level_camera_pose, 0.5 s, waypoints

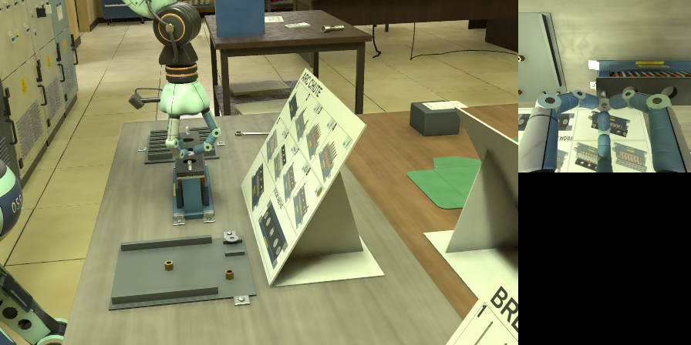R -151 397 1100, 0 100 0, 38 0 92, 17, tips 0 -17 132, 14 8 133, -15 8 132. Base. Camera 530, -1 37 93, 100 3 0
R462599525500600500538500592017t500500500i500500500m500500500 B500500500

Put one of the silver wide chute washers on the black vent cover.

R462604525500600500538500593003t500503498i495497497m505497497
